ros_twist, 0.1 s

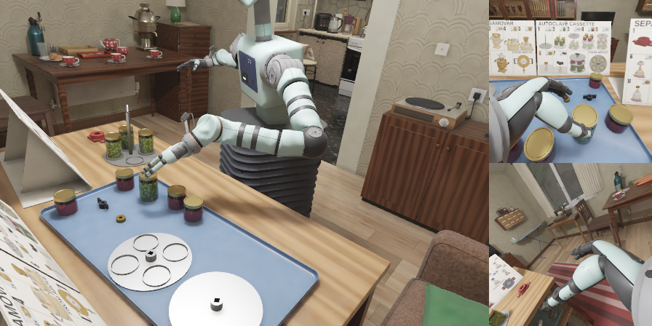R 274 -445 223, 72 63 -29, 63 -77 -11, 81, tips 13 -10 103, 18 89 104, 3 90 105. L 527 369 124, 51 -48 -71, -68 -73 0, 70, tips 13 3 104, 18 -81 105, 3 -80 105. Base. Camera 617 1276 607, -34 -82 -45, -94 34 8

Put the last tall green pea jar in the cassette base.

right_twist: {linear: {x: 0.000, y: 0.000, z: 0.000}, angular: {x: 0.00, y: 0.00, z: 0.00}}
right_gripper: {position: 0.081}
right_thumb: {thumb_x: 0.000, thumb_y: 0.000, thumb_z: 0.000}
right_index: {index_x: 0.000, index_y: 0.000, index_z: 0.000}
right_middle: {middle_x: 0.000, middle_y: 0.000, middle_z: 0.000}
left_twist: {linear: {x: 0.030, y: -0.032, z: -0.099}, angular: {x: 0.00, y: 0.00, z: 0.00}}
left_gripper: {position: 0.070}
left_thumb: {thumb_x: 0.000, thumb_y: 0.000, thumb_z: 0.000}
left_index: {index_x: 0.000, index_y: 0.000, index_z: 0.000}
left_middle: {middle_x: 0.000, middle_y: 0.000, middle_z: 0.000}
cmd_vel: {linear: {x: 0.000, y: 0.000}, angular: {z: 0.00}}
